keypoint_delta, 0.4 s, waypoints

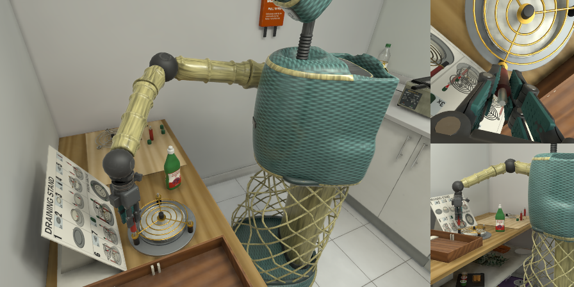R -270 696 597, 0 100 0, 80 0 -61, 17. Base. Camera 845, 1 55 84, 100 -2 0

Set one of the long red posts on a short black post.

R500529501514501489487501510 B500500500
